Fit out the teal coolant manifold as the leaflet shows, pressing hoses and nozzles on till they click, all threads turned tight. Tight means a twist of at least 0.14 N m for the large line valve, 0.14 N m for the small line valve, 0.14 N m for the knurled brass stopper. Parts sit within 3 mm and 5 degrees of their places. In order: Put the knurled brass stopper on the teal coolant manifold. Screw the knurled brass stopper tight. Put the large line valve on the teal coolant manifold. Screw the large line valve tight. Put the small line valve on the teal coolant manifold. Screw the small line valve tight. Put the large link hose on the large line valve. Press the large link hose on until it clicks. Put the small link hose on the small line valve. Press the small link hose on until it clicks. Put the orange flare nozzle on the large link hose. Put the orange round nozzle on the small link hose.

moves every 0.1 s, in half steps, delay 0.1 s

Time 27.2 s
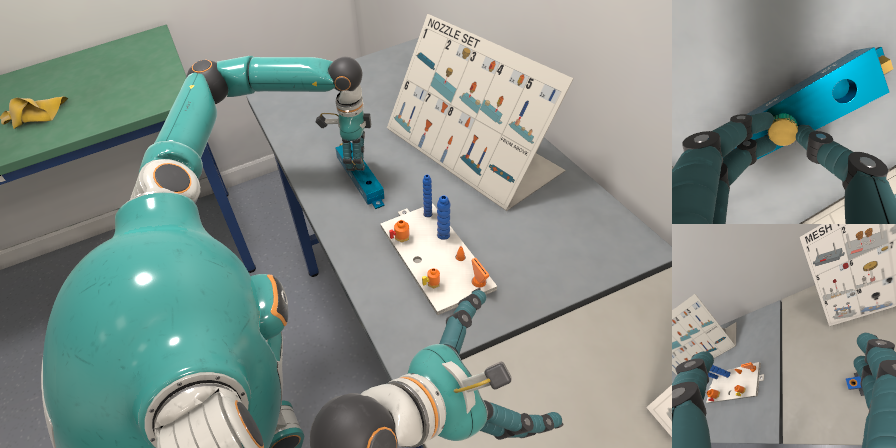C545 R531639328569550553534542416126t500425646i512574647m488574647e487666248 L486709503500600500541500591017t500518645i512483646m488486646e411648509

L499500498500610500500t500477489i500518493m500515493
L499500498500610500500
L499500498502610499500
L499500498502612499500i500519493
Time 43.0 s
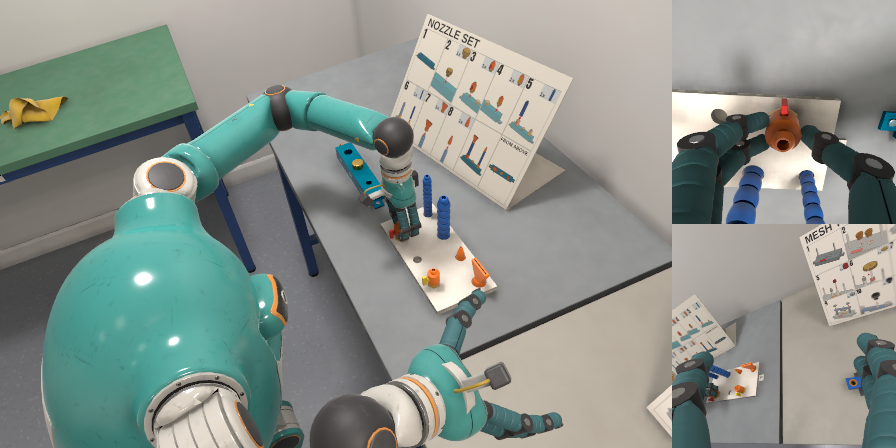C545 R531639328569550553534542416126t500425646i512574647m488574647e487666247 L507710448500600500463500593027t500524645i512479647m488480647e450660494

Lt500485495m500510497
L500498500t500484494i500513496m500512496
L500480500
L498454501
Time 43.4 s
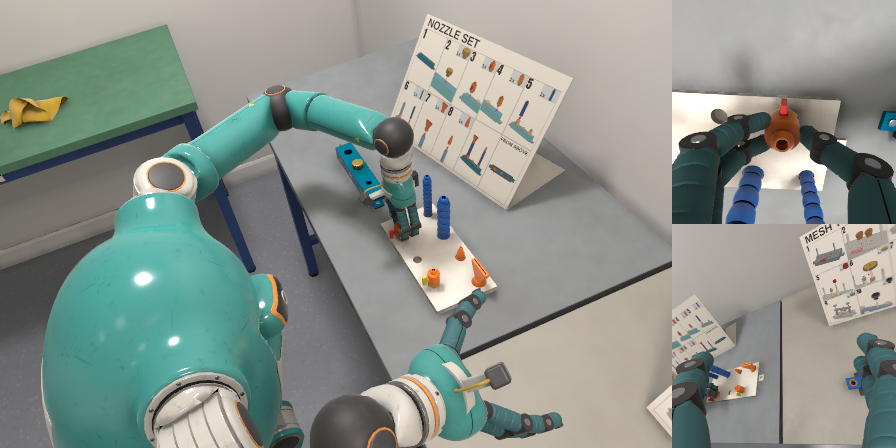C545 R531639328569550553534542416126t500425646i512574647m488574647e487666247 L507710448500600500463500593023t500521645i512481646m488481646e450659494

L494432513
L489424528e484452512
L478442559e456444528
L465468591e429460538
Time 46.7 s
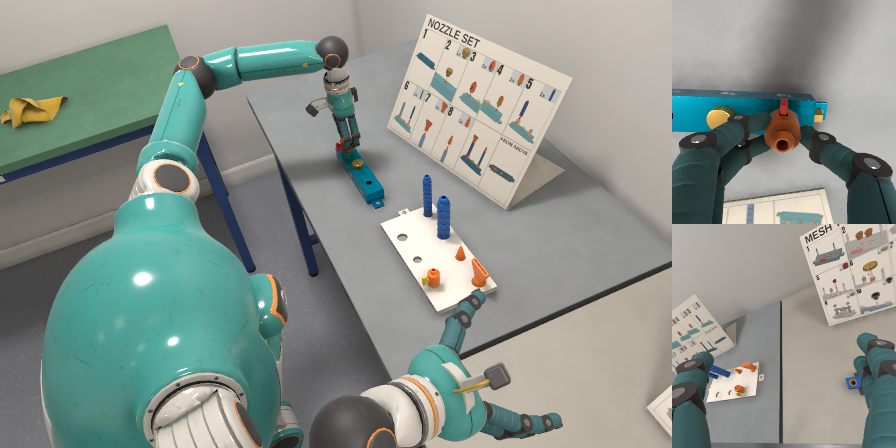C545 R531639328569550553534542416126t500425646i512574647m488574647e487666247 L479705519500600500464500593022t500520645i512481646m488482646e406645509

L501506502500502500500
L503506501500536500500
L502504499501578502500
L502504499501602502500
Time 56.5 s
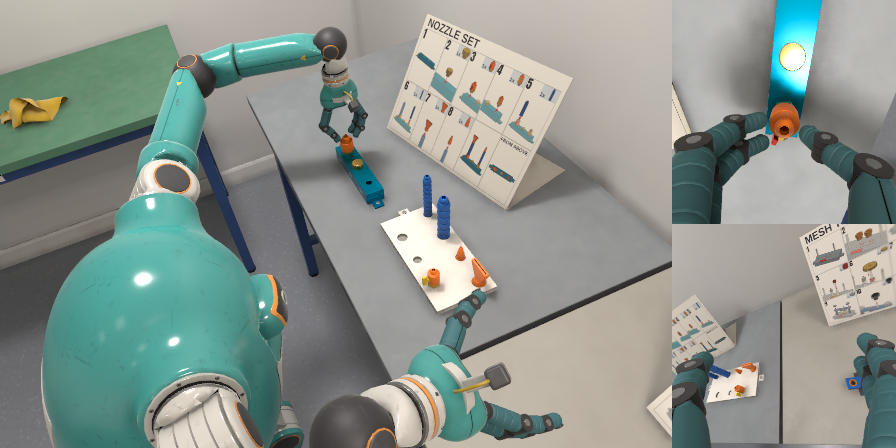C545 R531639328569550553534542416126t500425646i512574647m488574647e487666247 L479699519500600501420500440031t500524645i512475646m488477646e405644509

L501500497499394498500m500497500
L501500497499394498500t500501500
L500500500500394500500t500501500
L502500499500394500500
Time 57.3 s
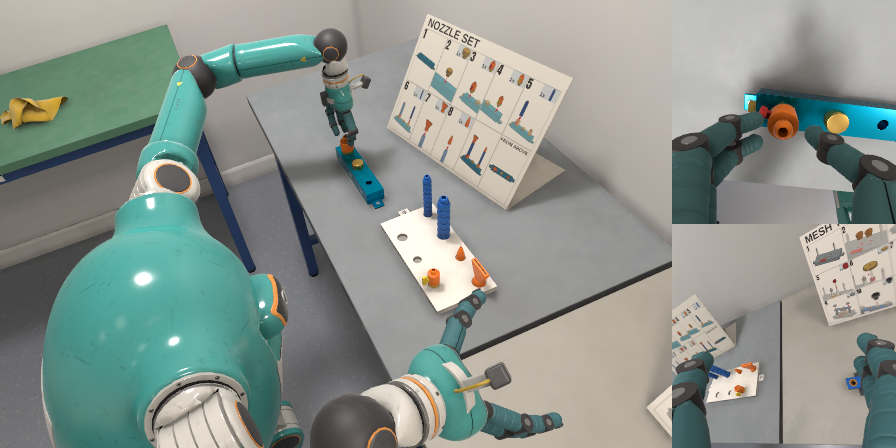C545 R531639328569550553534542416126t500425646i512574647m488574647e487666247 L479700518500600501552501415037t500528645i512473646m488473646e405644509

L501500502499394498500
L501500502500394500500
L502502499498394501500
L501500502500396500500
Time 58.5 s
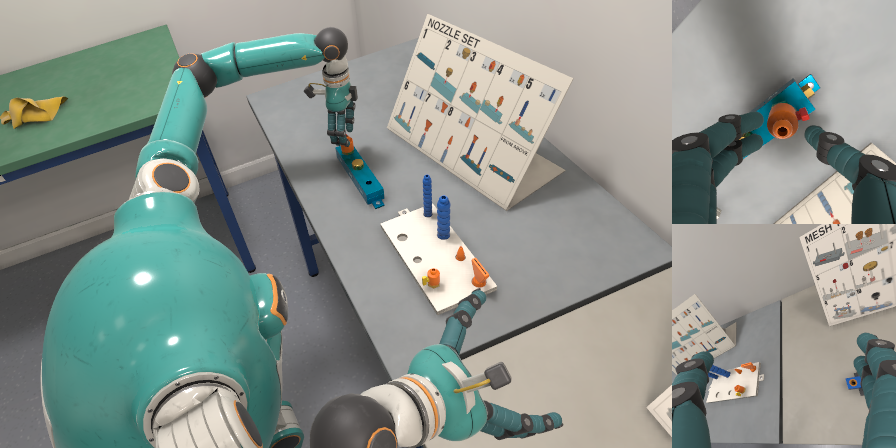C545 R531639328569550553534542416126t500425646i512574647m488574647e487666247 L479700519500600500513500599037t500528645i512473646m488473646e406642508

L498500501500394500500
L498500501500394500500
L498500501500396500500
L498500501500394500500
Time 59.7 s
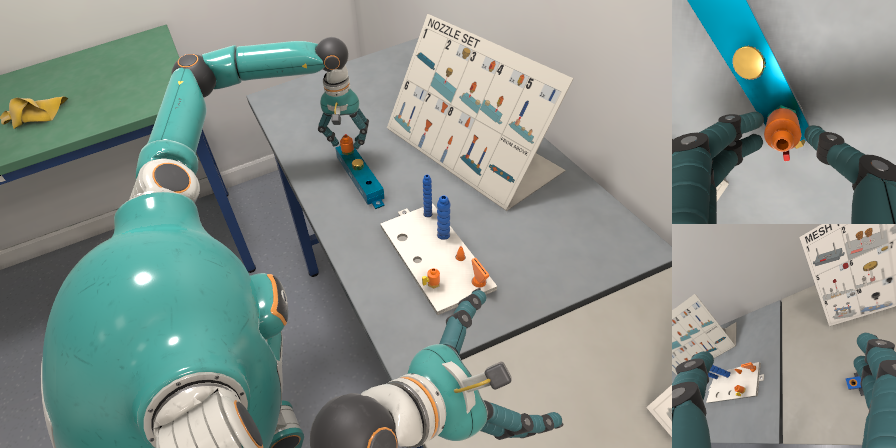C545 R531639328569550553534542416126t500425646i512574647m488574647e487666247 L479705519500600501401500515037t500528645i512473646m488473646e405644509

L500500500
hold
Lt500495500i500505500m500504500
hold
Lm500504500
Lt500495500i500505500m500504500
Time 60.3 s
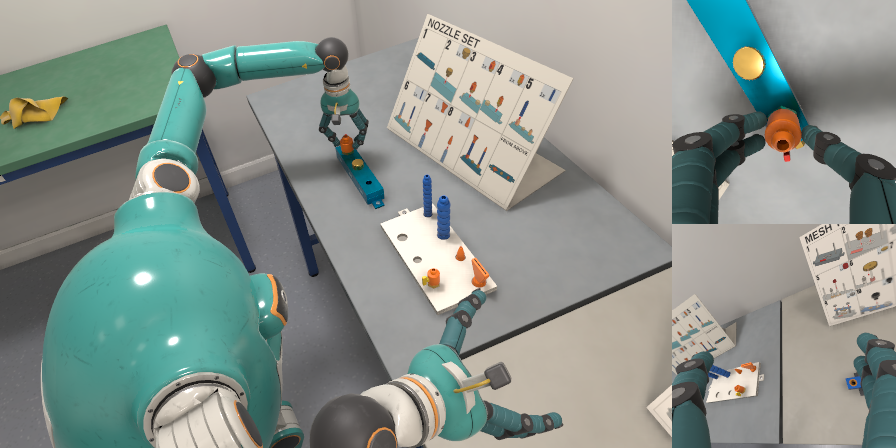C545 R531639328569550553534542416126t500425646i512574647m488574647e487666247 L479705519500600501401500515029t500524645i512478646m488476646e405644509

Lt500495500i500504500m500504500
Lt500501500i500505500m500504500
Lt500501500i500499500m500504500
Lm500504501
Lm500505500
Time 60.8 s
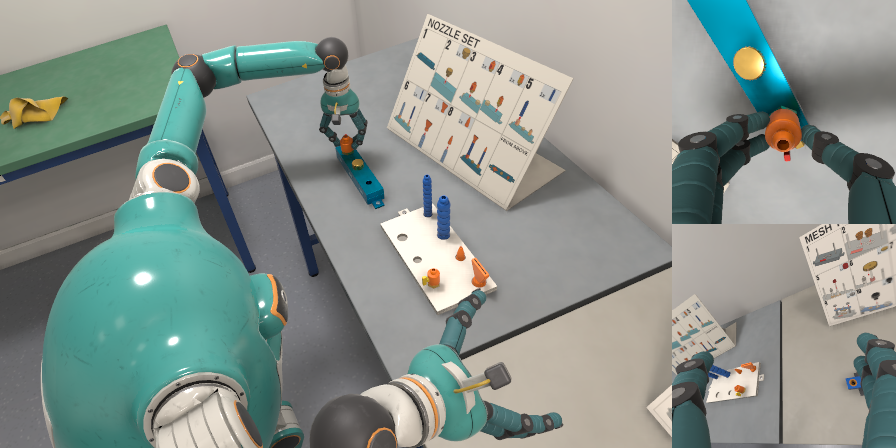C545 R531639328569550553534542416126t500425646i512574647m488574647e487666247 L479705519500600501401500515027t500524646i512478647m488481647e405644509

Lt500495499i500504499m500502499
Lt500488496i500510497m500507497
Lt500488496m500507497
L500500500500524500500t500487495i500510497m500510496
L500500500500566500500t500485495i500512497m500511496
L502500499500594500500t500484494i500513496m500512496
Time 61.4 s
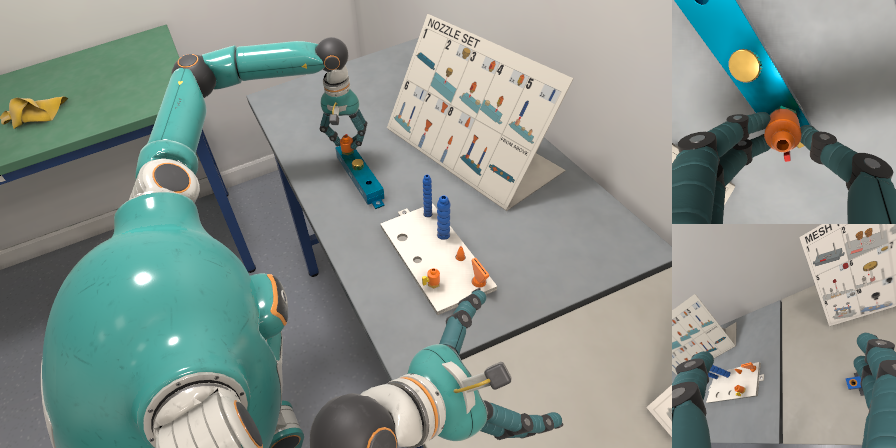C545 R531639328569550553534542416126t500425646i512574647m488574647e487666247 L479705519500600501404500528023t500521645i512480646m488482646e405644509

L502500499500604500500
L502500499500606500500e504494500
L502500499501606502500t500483493i500514495m500513495
L502500499501606502500t500481492i500516494m500515494
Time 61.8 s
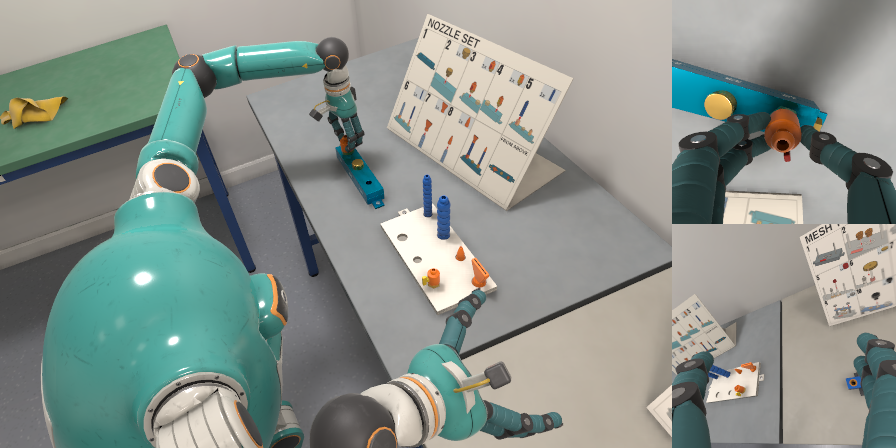C545 R531639328569550553534542416126t500425646i512574647m488574647e487666247 L479705519500600500459500591022t500521645i512480646m488483646e406643509

L500500500500606500500t500482493i500515495m500513495
L500500500500606500500t500483494i500514496
L500500500502606499500t500481493i500515495m500514495
L500500500502606499500t500484494i500513496m500512496
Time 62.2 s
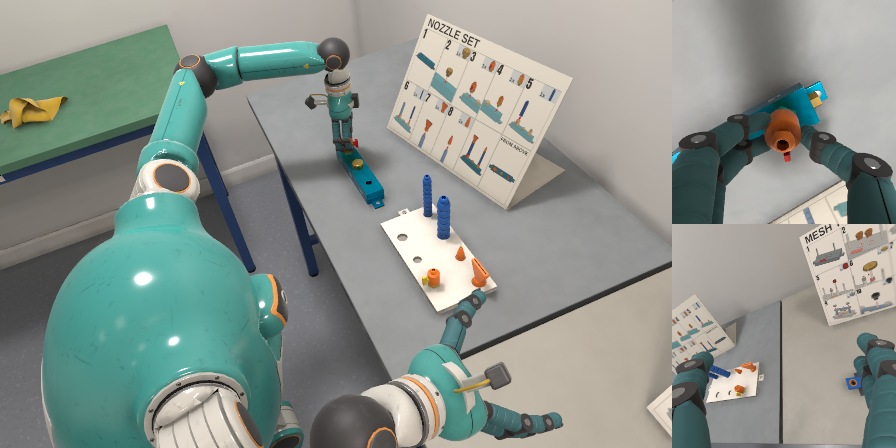C545 R531639328569550553534542416126t500425646i512574647m488574647e487666247 L479705519500600500536500593022t500521645i512480646m488483646e406644509

L500500500500606500500
L500500500500606500500i500514495m500513495
L500500500502606499500t500485494i500513496m500512496
L500500500502606499500t500482493i500515495m500514495
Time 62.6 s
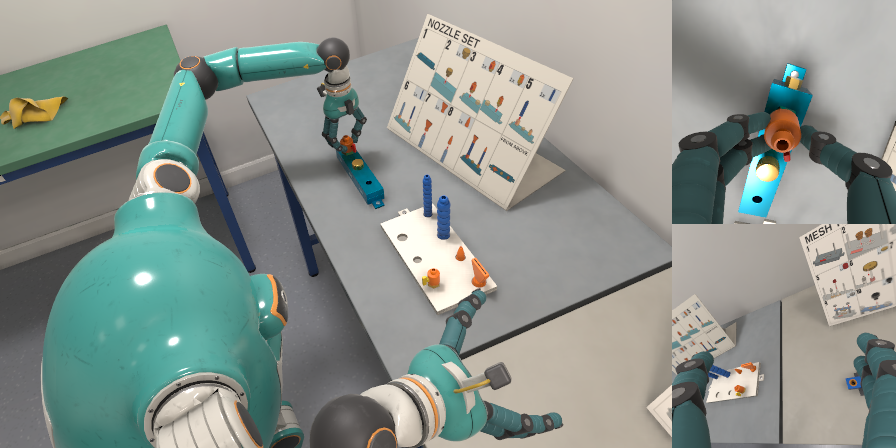C545 R531639328569550553534542416126t500425646i512574647m488574647e487666247 L479705518500600500591500541022t500521645i512480646m488482646e406645509

L500500500500606500500t500480492i500517494m500516494
L500500500500606500500t500478490i500518493m500517493
L498500501502606499500
L498500501502606499500e497492499
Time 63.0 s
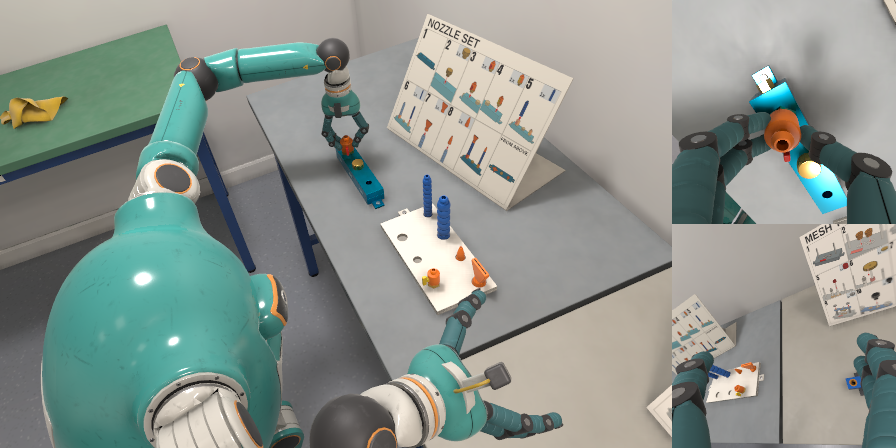C545 R531639328569550553534542416126t500425646i512574647m488574647e487666247 L479705518500600500593500464022t500520645i512480646m488483646e405646509

L498500501500606500500
L501500502500606500500
L501500502500606500500
L501498502502606499500
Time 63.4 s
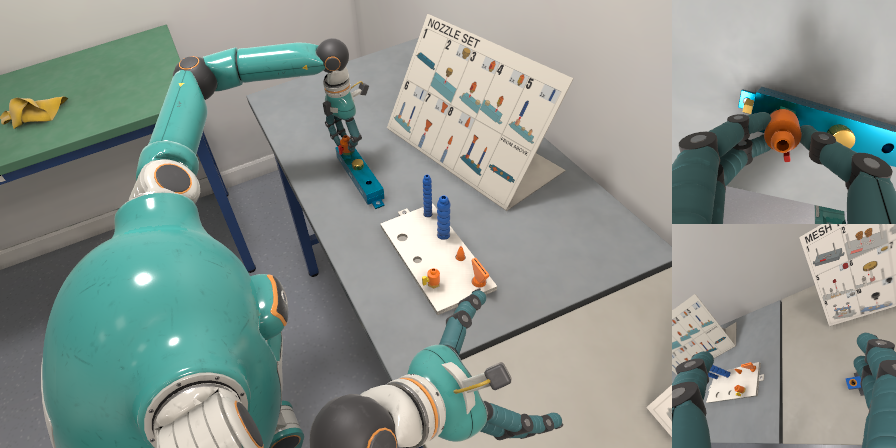C545 R531639328569550553534542416126t500425646i512574647m488574647e487666247 L479706518499600500540500409022t500520645i512481646m488483646e405645509

L501500502500606500500
L501500502500606500500
L501498502500606500500
L501498502500606500500
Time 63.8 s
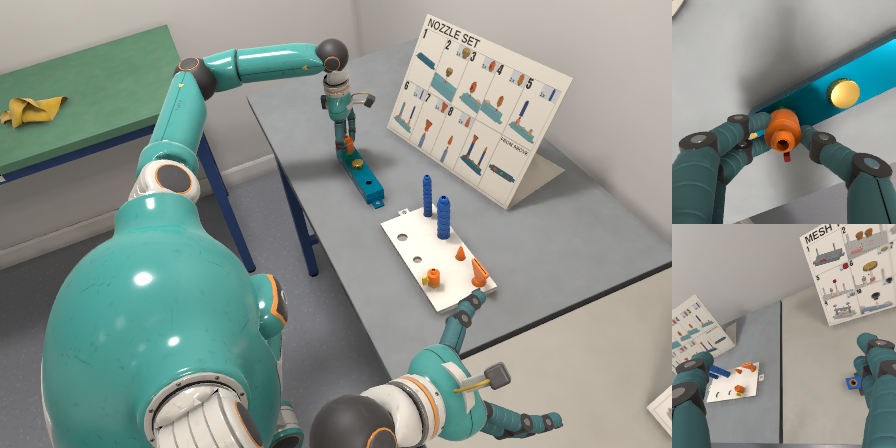C545 R531639328569550553534542416126t500425646i512574647m488574647e487666247 L479706518499600500464500407022t500520645i512481646m488483646e405646509

L501500502500606500500
L501500502499606498500
L501500502500606500500e497496499
L503498501500582500500
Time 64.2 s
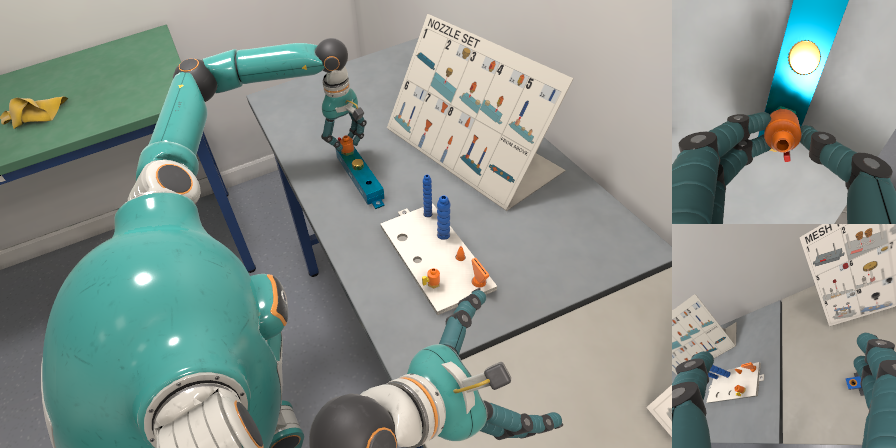C545 R531639328569550553534542416126t500425646i512574647m488574647e487666247 L479706519500600500409500459022t500520645i512481646m488483646e405646509

L502498499500540500500t500484494i500514496m500513496
L502498499500510500500t500485495i500513496m500512496
Lt500483493i500515495m500514495
Lt500485494i500513495m500512495
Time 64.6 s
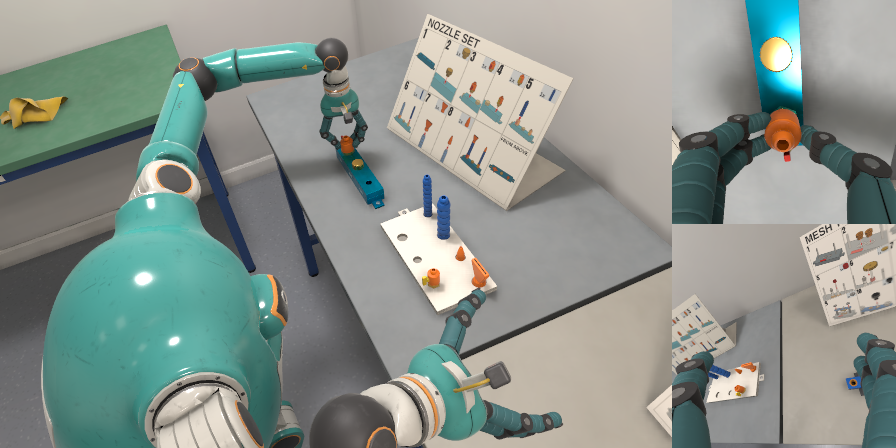C545 R531639328569550553534542416126t500425646i512574647m488574647e487666248 L479706519500600500403500476022t500521645i512480646m488483646e405646509

Lt500492497i500507498m500506498
L500498500t500499500i500499500m500499500
L500486500t500501500i500498500m500498500
L500468500t500502500i500497500m500497500
L500464500500476500500t500503500i500496500m500497500
L499482498500436500500t500505500i500495500m500493500
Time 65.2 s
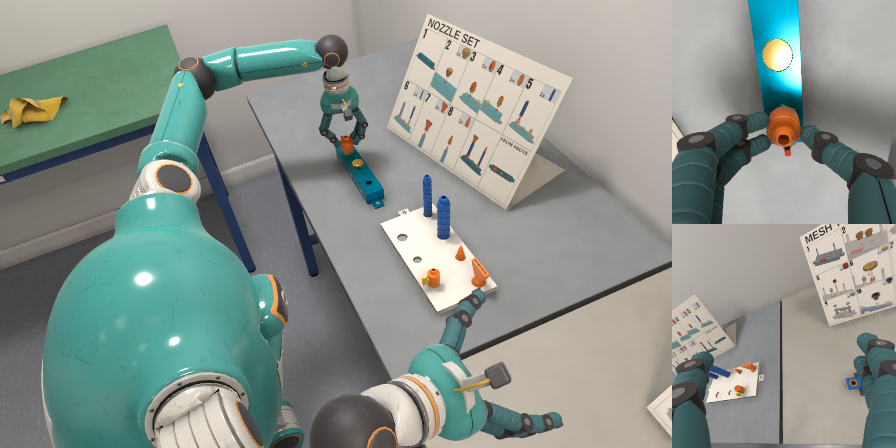C545 R531639328569550553534542416126t500425646i512574647m488574647e487666247 L479701519500600500403500474027t500523646i512478647m488480646e405644509

L499496498500406500500t500504500
L499502498500396500500i500497500m500495500
L499502498500394500500
L502500499500394500500
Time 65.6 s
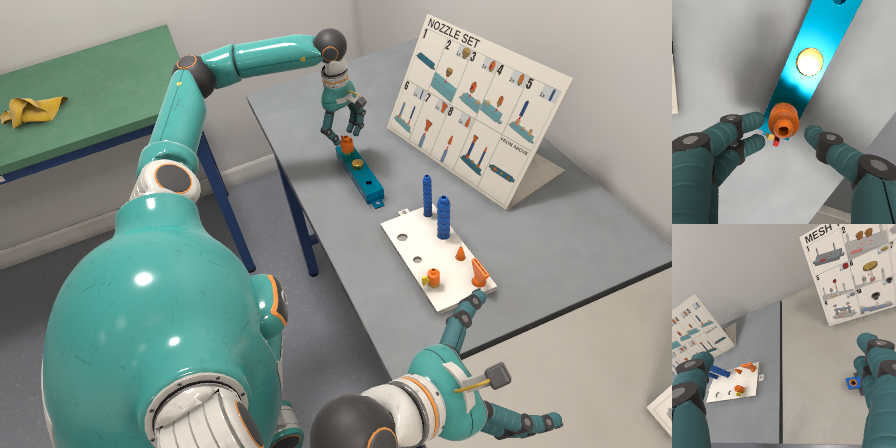C545 R531639328569550553534542416126t500425646i512574647m488574647e487666247 L479700519500600501441500419037t500528646i512474647m488474646e405644509

L502500499499394498500
L502500499499394498500
L500500500498396501500e502492499
L502500499498394501500
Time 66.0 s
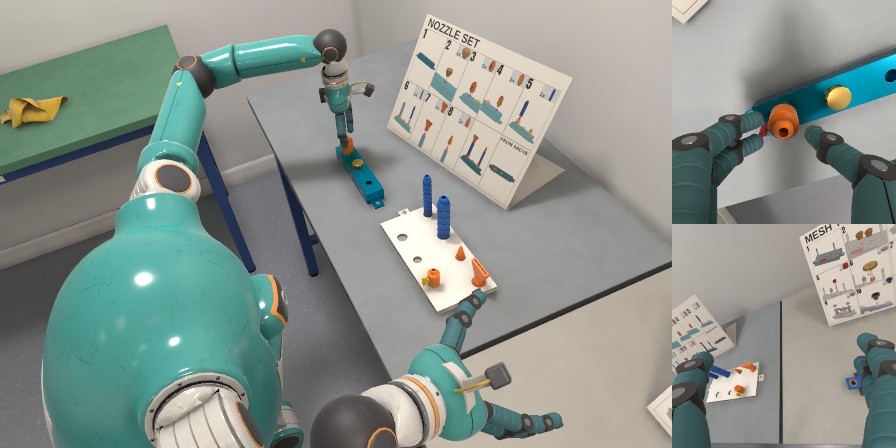C545 R531639328569550553534542416126t500425646i512574647m488574647e487666248 L479700518500600500506500400037t500528646i512473647m488473646e405644509

L502500499500394500500
L500500500500394500500
L500500500500394500500
L501500502500394500500
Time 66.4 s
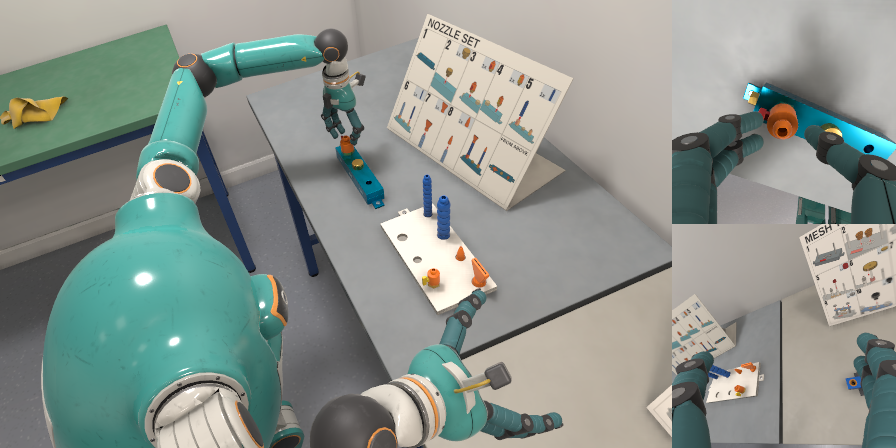C545 R531639328569550553534542416126t500425646i512574647m488574647e487666248 L479700518500600500581500441037t500528646i512473647m488473646e406643509

L503500501500396500500
L503500501500394500500
L501500502500394500500
L498500501500394500500
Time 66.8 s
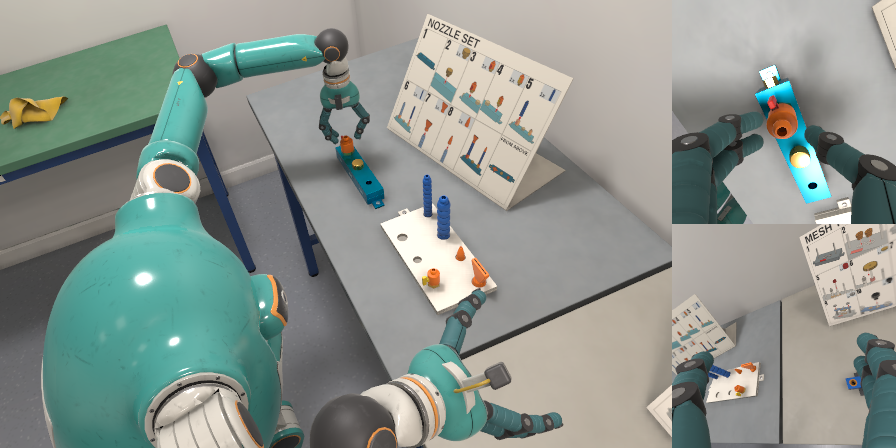C545 R531639328569550553534542416126t500425646i512574647m488574647e487666248 L480700518500600500599500516037t500528646i512473647m488473646e406644509

L500500500500394500500
L501500502499394498500e497494499
L501500502499394498500
L498500501500394500500
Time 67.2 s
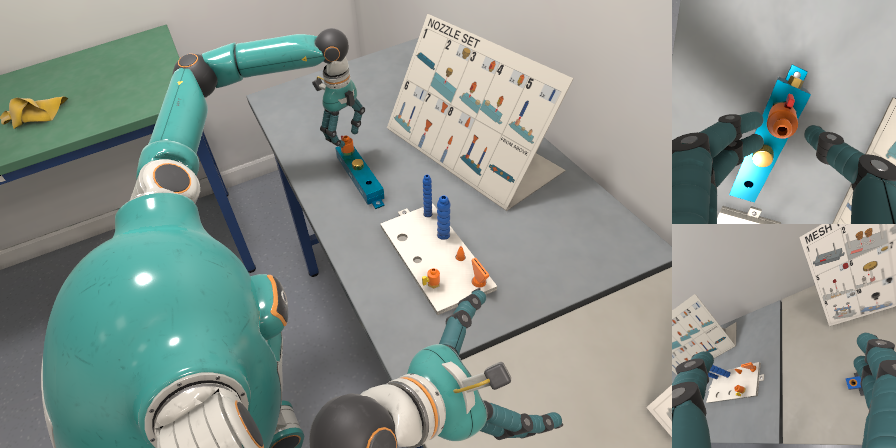C545 R531639328569550553534542416126t500425646i512574647m488574647e487666248 L480700519500600500559500581037t500528646i512473647m488473646e406643508

L498498501498394501500
L498500501498394501500
L498500501500394500500
L498500501500396500500
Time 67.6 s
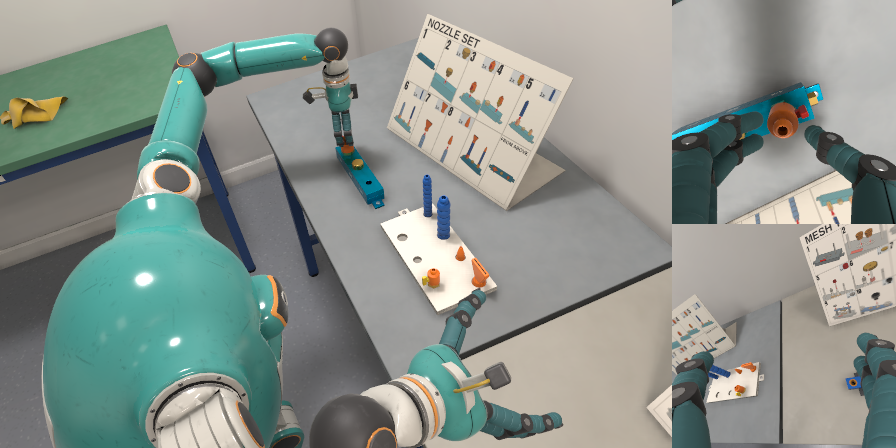C545 R531639328569550553534542416126t500425646i512574647m488574647e487666248 L479700519500600500494500600037t500528646i512473647m488473646e406643508

L498500501500394500500
L498500501500394500500e502492499
L500500500500394500500
L500498500499394498500
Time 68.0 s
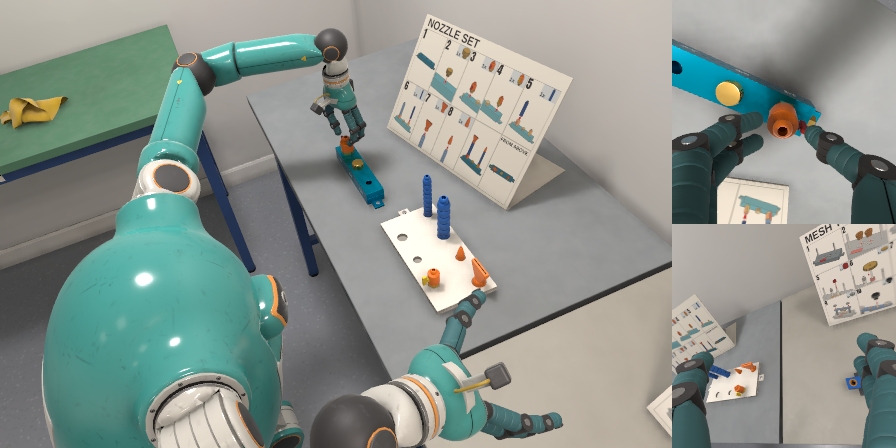C545 R531639328569550553534542416126t500425646i512574647m488574647e487666247 L479700519500600501419499559037t500528646i512473647m488473646e405642508

L499514498499418498500
L500532500500460500500
L500536500
L500520500
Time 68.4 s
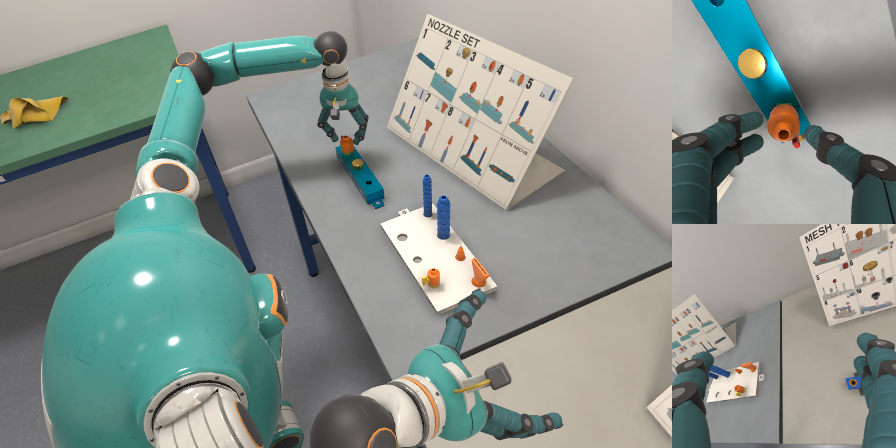C545 R531639328569550553534542416126t500425646i512574647m488574647e487666247 L479704519500600500401500515037t500528646i512473647m488473646e406643509

hold
hold
Lt500496500i500504500m500504500
Lt500495500i500505500m500505500
Lt500495500i500505500
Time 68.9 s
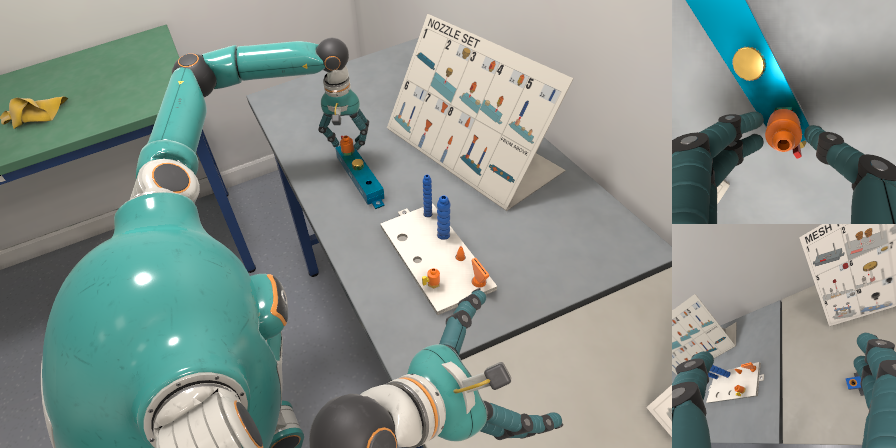C545 R531639328569550553534542416126t500425646i512574647m488574647e487666247 L479705519500600500401500516034t500526646i512475647m488475646e405643509

Lt500495500i500505500m500505500
Lt500499500i500505500m500505500
L500500500i500505500m500505500
Li500500499m500505500
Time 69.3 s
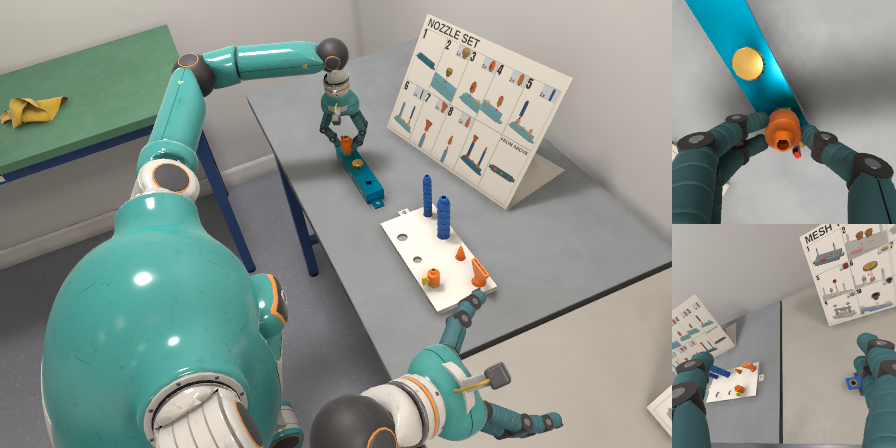C545 R531639328569550553534542416126t500425646i512574647m488574647e487666247 L479705519500600500401500516026t500524646i512480647m488481647e405643509

Lt500493498i500505499m500503499
Lt500480492i500513495m500511495
Lt500471487i500522492m500519492
L500500500500506500500t500477490i500518493m500516493
L500500500500544500500m500515494
L502500499500586500500
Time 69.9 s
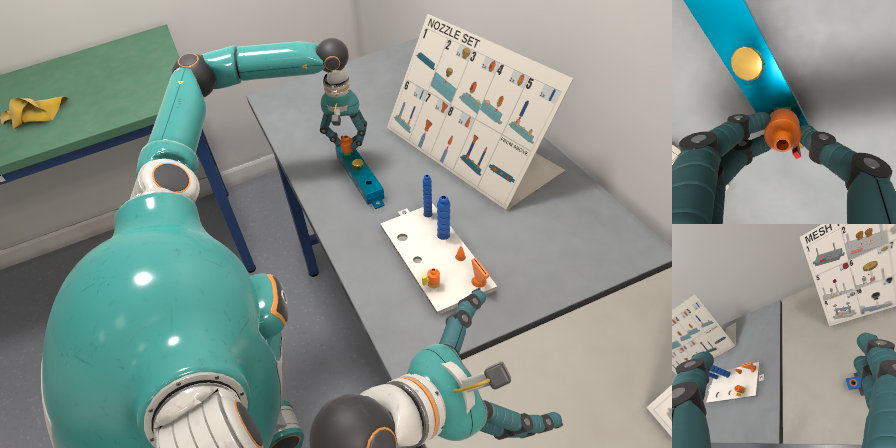C545 R531639328569550553534542416126t500425646i512574647m488574647e487666247 L479706519500600500402500521022t500520645i512480646m488483646e405643509

L502500499500604500500
L502500499500608500500t500477490i500519493m500516494
L502500499500608500500t500478490i500518493
L502500499500610500500t500477490i500519493e504496500
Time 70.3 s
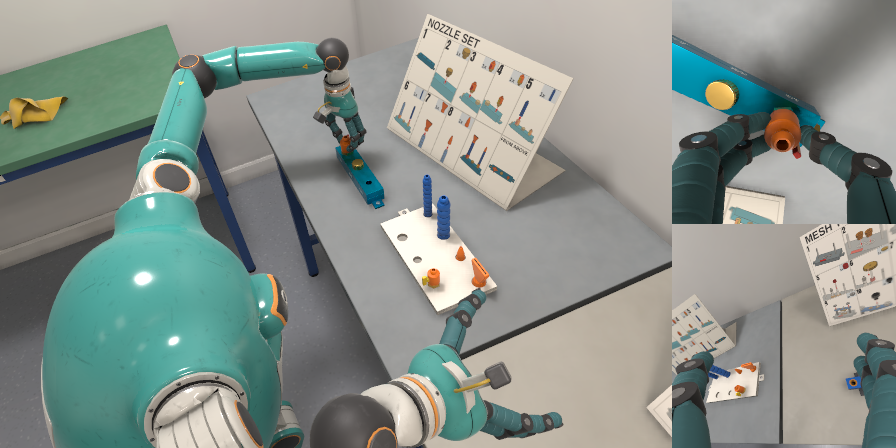C545 R531639328569550553534542416126t500425646i512574647m488574647e487666247 L479706519500600500436500576022t500520645i512481646m488483646e405644509

L502500499502610499500t500474488i500521492m500519493
L502498499502610499500t500477490i500519493m500516494
L500498500503608501500t500474488i500521491m500519492
L500500500501608502500t500475489i500521492m500518493
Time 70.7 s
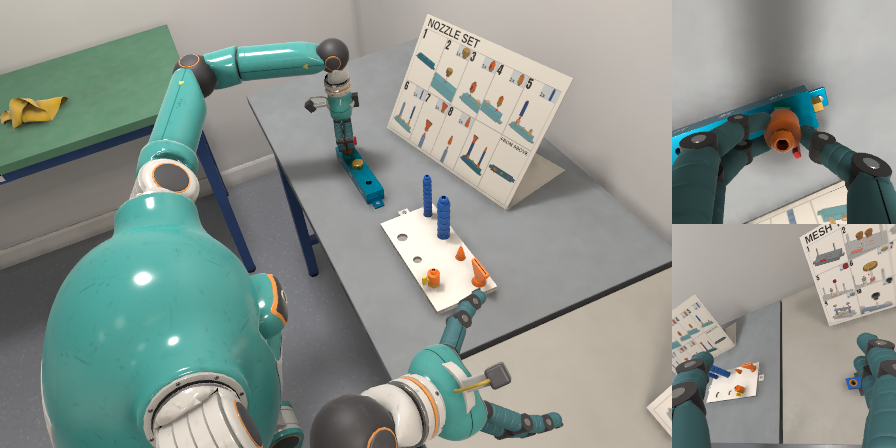C545 R531639328569550553534542416126t500425646i512574647m488574647e487666247 L479706519500600500511500599021t500520645i512481646m488483646e406644509

L500500500500608500500t500478491i500519493m500516494
L500498500500608500500t500476489i500520492m500518493
L500500500502610499500t500479491i500518493m500515494
L500500500502610499500t500476489i500520492m500518493
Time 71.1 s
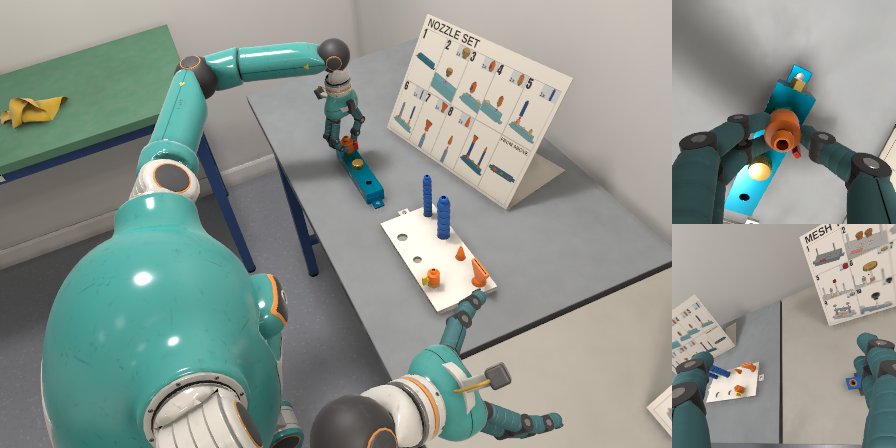C545 R531639328569550553534542416126t500425646i512574647m488574647e487666247 L480706518499600500585501552021t500520645i512480646m488483646e406645509

L500498500502608499500t500473487i500523491m500520492
L500500500500608500500t500470485i500525489m500522490
L500500500500608500500e497494499
L499498503502608499500t500471485
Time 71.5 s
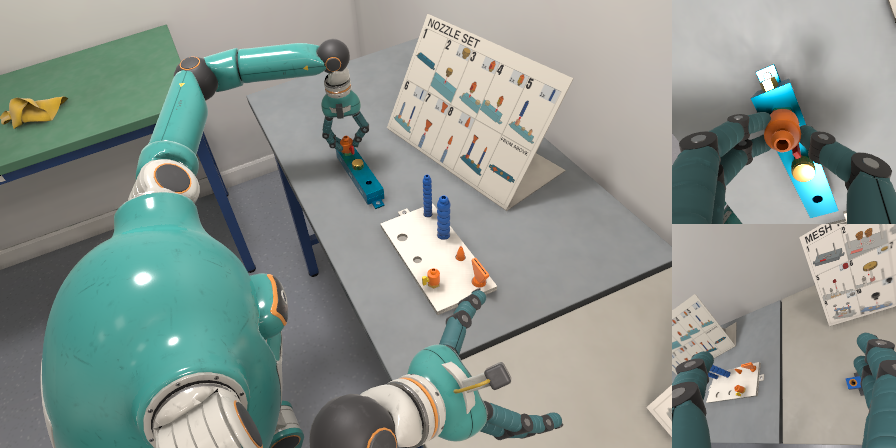C545 R531639328569550553534542416126t500425646i512574647m488574647e487666247 L479706518499600500599501485021t500520645i512481646m488483646e406646509

L499498503502610499500
L501498502500610500500
L501500502500608500500
L501498502499604498500
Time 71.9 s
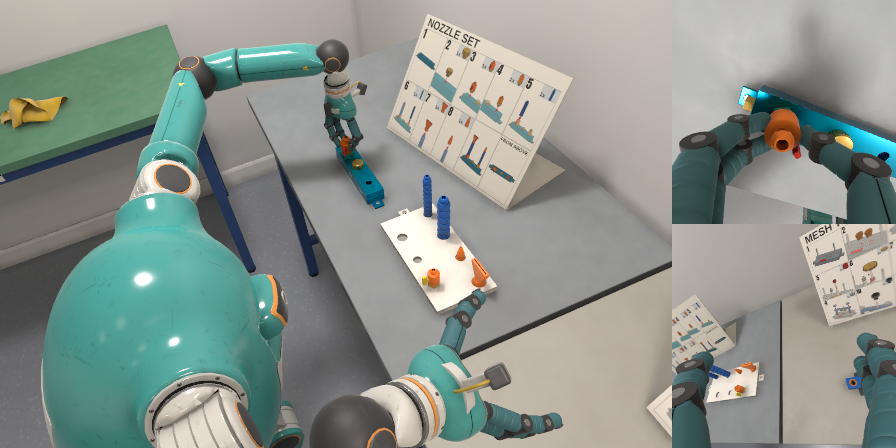C545 R531639328569550553534542416126t500425646i512574647m488574647e487666247 L479706518499600500549501413021t500520645i512481646m488483646e405645509

L501498502499588498500
L501498502500568500500
L501498502502558499500
L503498501502556499500
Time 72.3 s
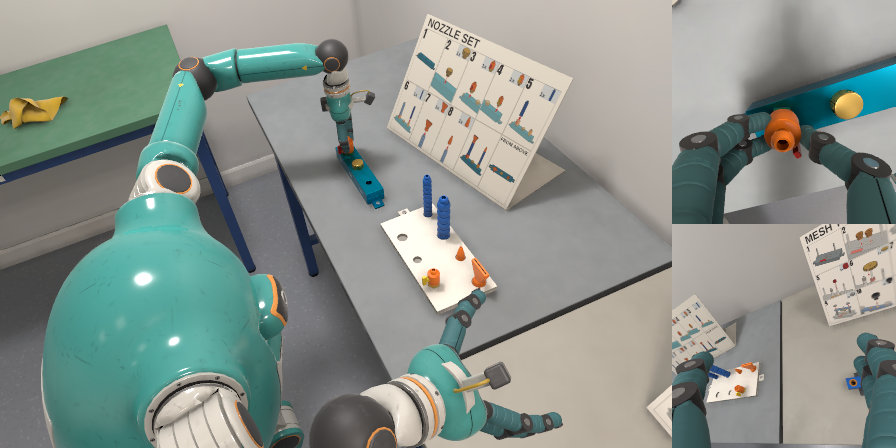C545 R531639328569550553534542416126t500425646i512574647m488574647e487666247 L479706518499600500491500400021t500520645i512481646m488483646e405646509

L503498501500558500500
L503498501500554500500
L503498501499534498500
L503498501499514498500
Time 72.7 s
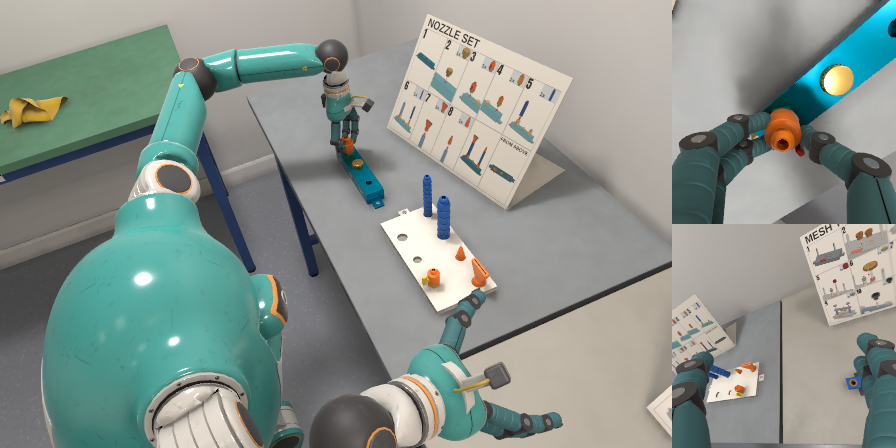C545 R531639328569550553534542416126t500425646i512574647m488574647e487666247 L478706518499600500457500410021t500520645i512480646m488484646e405646509

hold
Li500526489m500519492
Lt500477490i500520493m500514494
Lt500492497i500507498m500505498
L505496497t500501500i500499500m500499500
L505496497500502500500t500502500i500498500m500498500
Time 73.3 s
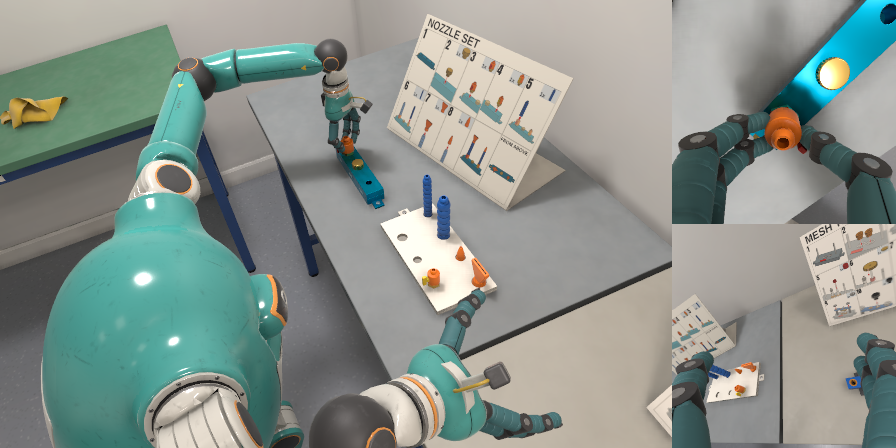C545 R531639328569550553534542416126t500425646i512574647m488574647e487666247 L478706519500600500452500412023t500522645i512479647m488484646e405646509

Lt500503500i500497500m500497500
L503498498t500503500i500496500m500496500
Lt500509500i500492500m500488500
Lt500507500m500487500
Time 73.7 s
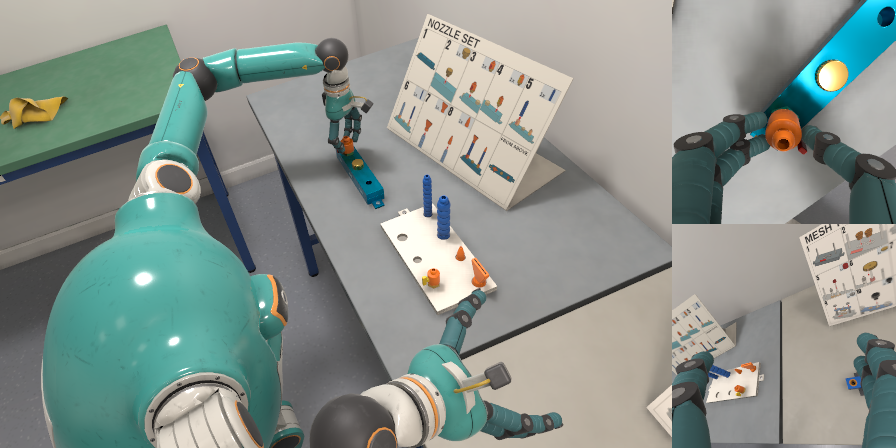C545 R531639328569550553534542416126t500425646i512574647m488574647e487666247 L479705518500600500452500412030t500525645i512476647m488480646e405646509

Lt500502500i500499500m500493501
L500480500t500501500i500499500
L501454497500498500500
L505444475501472494500
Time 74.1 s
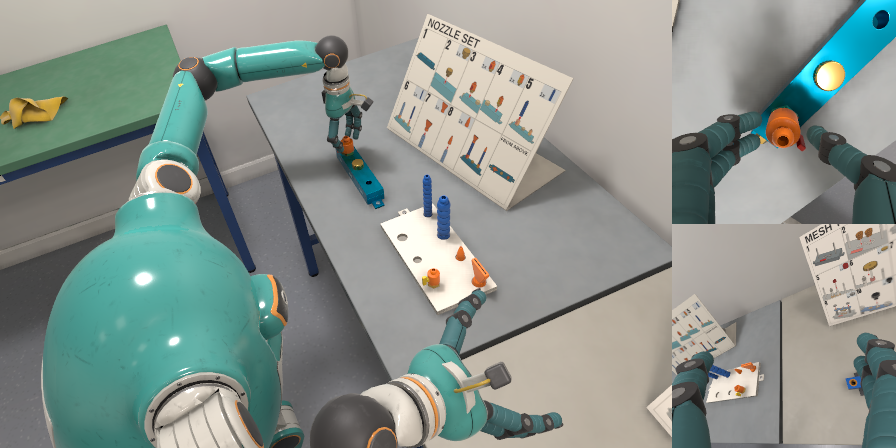C545 R531639328569550553534542416126t500425646i512574647m488574647e487666247 L479701518500600500452500412042t500530645i512472647m488471647e405645509

L513452442502438492500e491472496
L517466423500418488500e493480497
L518480417499410487500e499488498
L518490417496408486500
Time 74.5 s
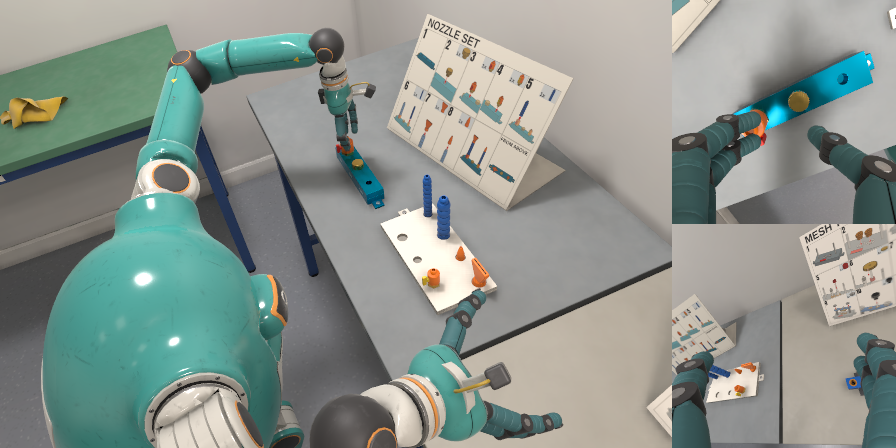C545 R531639328569550553534542416126t500425646i512574647m488574647e487666247 L482693504507600503505503400042t500530645i512471647m488471647e404640508

L520490416494408483500
L519490414491408482500
L519490414488408481500
L520490416486408483500
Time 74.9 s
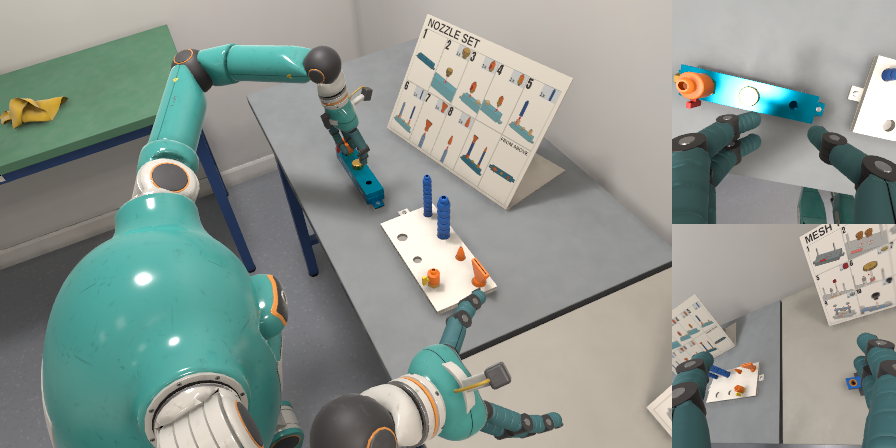C545 R531639328569550553534542416126t500425646i512574647m488574647e487666247 L487691485517598507566493425042t500530645i512471647m488471647e407641508

L523492417485408484500
L524496416482408483500
L527498416479406485500
L531500414476404489500e582512483
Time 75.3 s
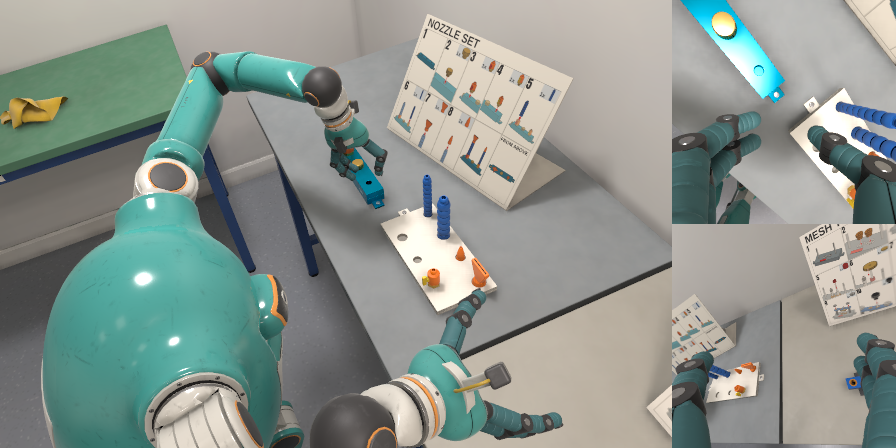C545 R531639328569550552534542416126t500425646i512574647m488574647e487666247 L491690470524597509595479476042t500530645i512471647m488471647e416643508

L535504414474402493500e594516476
L539506413473402496500e600520467
L544512413474400500500e603522458
L547510413473400503500
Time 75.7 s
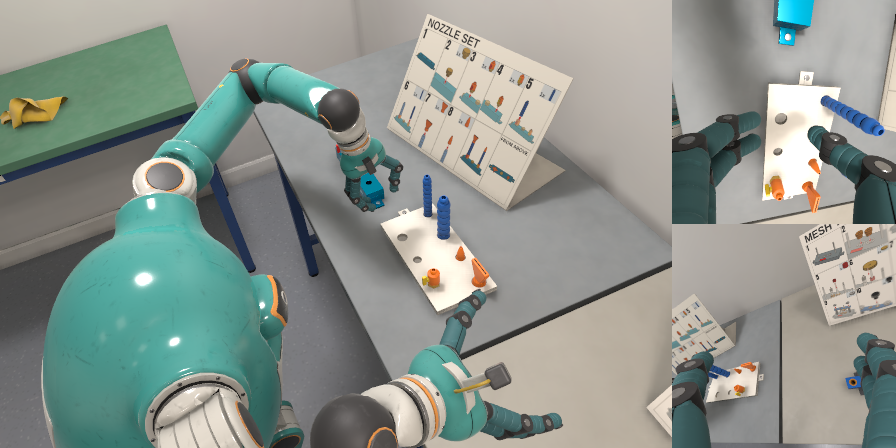C545 R531639328569550552534542416126t500425646i512574647m488574647e487666248 L499691451522597508584477548042t500530645i512471647m488471647e436647502

L547514413474400504500
L547516413477398508500
L547514413479398508500
L547516413482400509500
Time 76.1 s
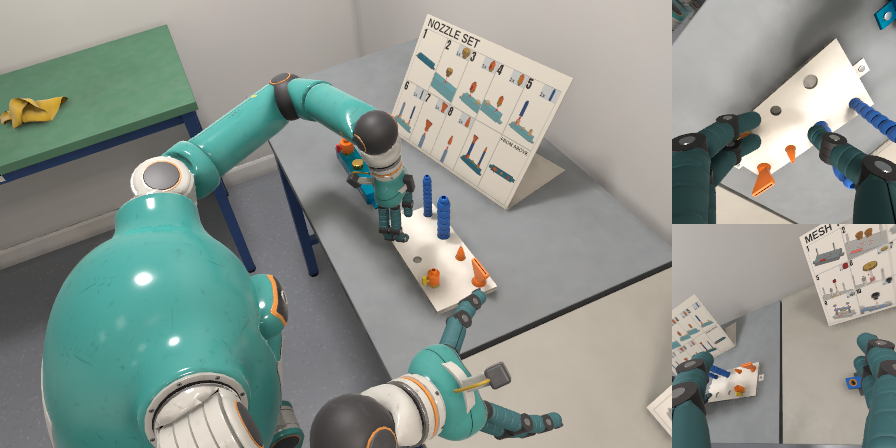C545 R531639328569550552534542416126t500425646i512574647m488574647e487666247 L511694430511599503519495598042t500530645i512471647m488471647e461652486

L546530423488410510500
L543546437490424511500
L532550461495452510500
L520544483498478508500
